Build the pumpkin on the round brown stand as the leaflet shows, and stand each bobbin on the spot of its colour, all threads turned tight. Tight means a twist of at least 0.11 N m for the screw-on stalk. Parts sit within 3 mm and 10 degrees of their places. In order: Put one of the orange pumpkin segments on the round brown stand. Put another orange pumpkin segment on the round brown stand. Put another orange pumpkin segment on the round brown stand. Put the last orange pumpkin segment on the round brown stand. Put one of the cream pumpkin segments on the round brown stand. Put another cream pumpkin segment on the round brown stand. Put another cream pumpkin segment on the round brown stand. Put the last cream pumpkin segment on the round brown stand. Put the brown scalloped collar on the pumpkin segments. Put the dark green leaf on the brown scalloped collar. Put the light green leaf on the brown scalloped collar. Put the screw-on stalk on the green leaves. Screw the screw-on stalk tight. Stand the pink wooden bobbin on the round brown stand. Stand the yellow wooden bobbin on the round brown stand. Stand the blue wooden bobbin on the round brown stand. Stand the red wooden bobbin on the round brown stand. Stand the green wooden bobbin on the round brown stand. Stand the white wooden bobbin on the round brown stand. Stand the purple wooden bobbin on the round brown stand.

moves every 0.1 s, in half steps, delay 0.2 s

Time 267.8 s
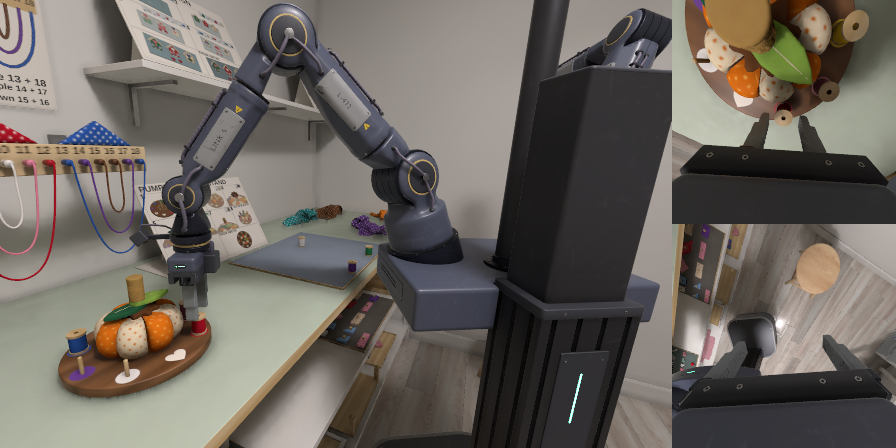C513 R666507516500600500599500512110e664437439 L434579384500600500491500600044e478457393

L530446586500510500500
L537472602500510498500
L537496608500510498500
L539508610502510500500
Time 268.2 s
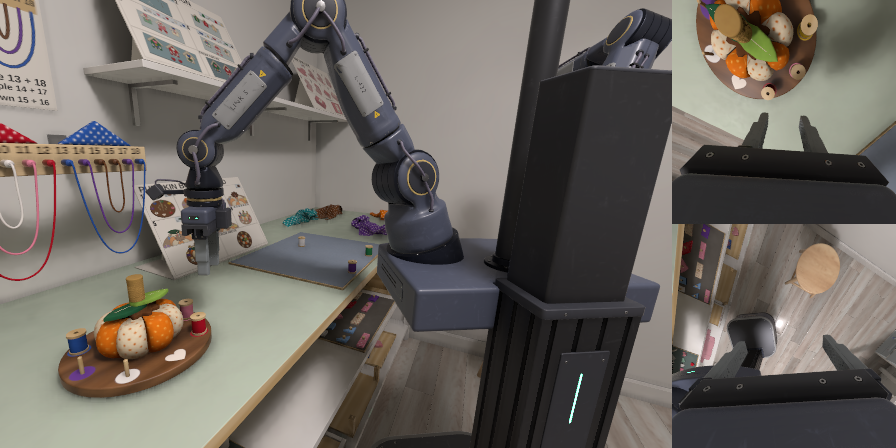C513 R666507516500600500599500512110e664437439 L438562396499600500495500600044e490445402

L539514610502510500500
L540514607500510500500
L542514607500510498500
L544514606500510498500
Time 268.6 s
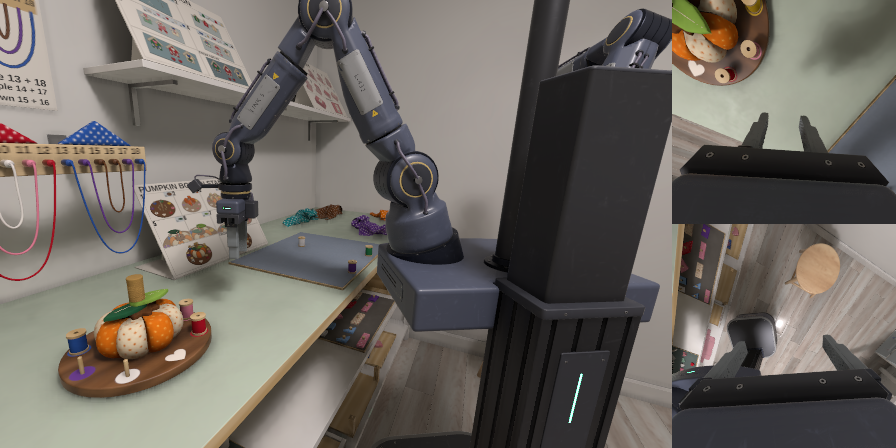C513 R666507516500600500599500512110e664437439 L445562418500600500502500600044e493443407

L548514607502510500500e482510516
L553514604502510500500
L558514601502510500500
L562514600500510500500
